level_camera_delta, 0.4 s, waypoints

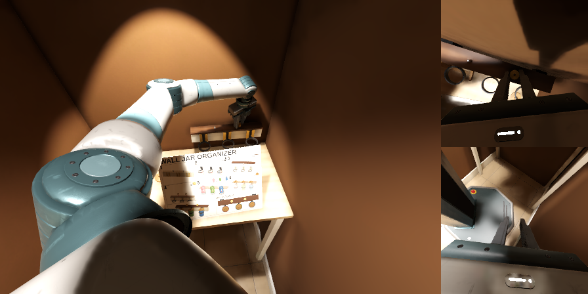R 217 949 -123, -24 81 54, 85 -10 52, 30. L 94 640 782, -3 96 28, 83 -13 54, 26. Base. Head 48 46. Camera 1651, 0 72 69, 100 0 0

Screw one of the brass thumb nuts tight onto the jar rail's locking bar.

L501500499496610532495 B500500500
